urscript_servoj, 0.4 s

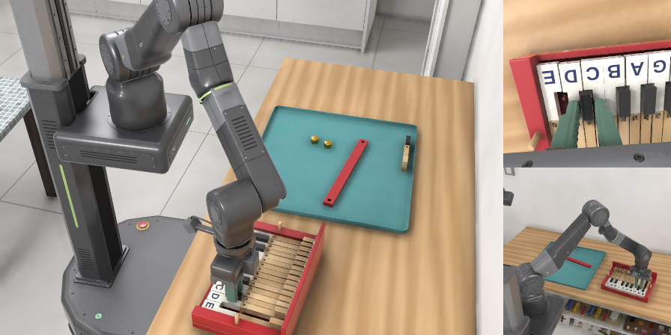R joints 46 60 69 0 51 143, 424 -480 54, 0 0 -100, 16 99 0, 17. Torso joints 483. Base. Camera 610 -1197 965, -16 76 -63, 98 20 -1
servoj([0.8108, 1.0441, 1.2045, -0.0062, 0.8900, 2.4987])
rq_move(215)
set_torso([0.483])
set_base([0.000, 0.000, 0.0000])

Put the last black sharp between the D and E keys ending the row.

servoj([0.7576, 0.9330, 1.2416, -0.0058, 0.9645, 2.4405])
